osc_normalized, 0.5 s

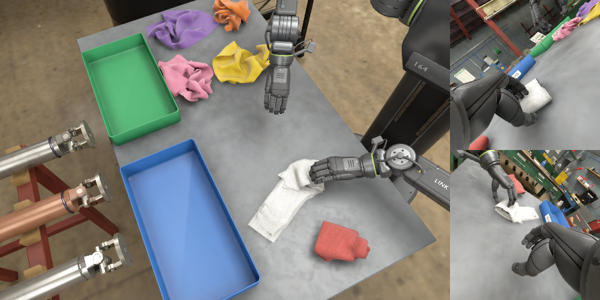R 358 -300 922, 0 0 -100, 79 62 0, 40, tips 13 13 104, 17 66 105, 4 66 106, -10 66 102, -23 68 92. L 417 -91 845, 30 -33 -89, -61 66 -45, 39, tips 13 -13 104, 18 -65 105, 3 -65 105, -10 -65 102, -23 -66 92. Base. Camera 853 2 1679, -32 -36 -88, -70 71 -3

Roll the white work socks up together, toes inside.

[0.000, 0.000, 0.000, 0.000, 0.000, 0.000, 0.01, 0.000, 0.000, 0.000, 0.000, 0.000, 0.000, 0.000, 0.000, 0.000, 0.000, 0.000, 0.000, 0.000, 0.000, 0.000, 0.016, -0.014, -0.014, -0.013, -0.013, 0.000, 0.44, 0.001, -0.031, 0.000, 0.000, 0.046, 0.000, 0.000, 0.046, 0.000, 0.000, 0.046, 0.000, -0.001, 0.050, 0.000, 0.000, 0.000, 0.000]
